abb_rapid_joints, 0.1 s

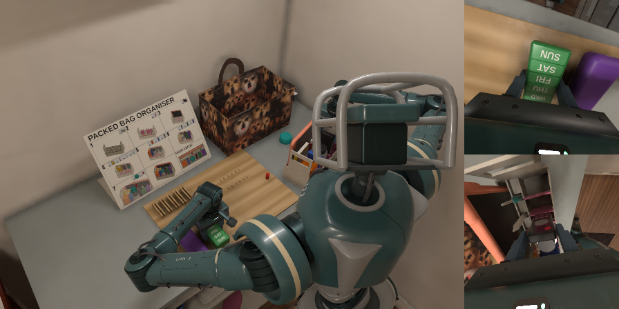R joints 88 74 -95 103 88 -81 -80, 429 -397 154, 2 1 -100, -95 -31 -3, 57. L joints 54 42 -80 109 61 -85 71, 386 157 23, 0 0 -100, -9 100 0, 55. Torso joints 433. Base. Camera -213 490 1102, 58 -40 -72, -56 -83 1
T_ROB_R: MoveAbsJ [87.6,74.5,-95.5,102.5,87.6,-81.0,-80.1], vmax, fine, tool0;
T_ROB_R: g_MoveTo 57.4;
T_ROB_L: MoveAbsJ [54.2,42.0,-80.0,108.9,60.6,-85.0,71.0], vmax, fine, tool0;
T_ROB_L: g_MoveTo 55.2;
Set_torso [432.8];
Set_base [0.0,0.0,0.0];

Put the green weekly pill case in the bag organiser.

T_ROB_R: MoveAbsJ [88.5,74.7,-94.7,102.9,88.1,-82.5,-80.1], vmax, fine, tool0;
T_ROB_L: MoveAbsJ [54.9,42.3,-79.5,110.4,60.7,-86.0,71.8], vmax, fine, tool0;
T_ROB_L: g_MoveTo 45.3;
Set_base [-0.1,-0.1,0.0];
